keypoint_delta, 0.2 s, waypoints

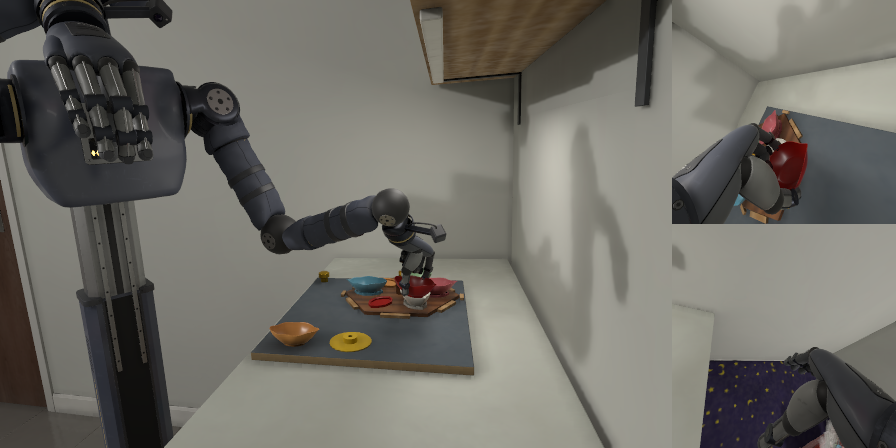R -223 -7 455, 0 100 -1, 63 0 -77, 96, tips 15 -12 123, 21 106 124, 4 106 125, -13 107 122, -28 104 102. L 155 322 911, -14 98 14, -71 0 -70, 31, tips 15 -14 124, 15 -76 125, 6 -44 64, -10 -41 57, -22 -42 51. Base. Camera 1250, -1 19 98, 100 6 0

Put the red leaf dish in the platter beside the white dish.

R500500500t500500500 L477501522517499530510499488t500489499i501511499m500500500r500500500l500500500 B500500500
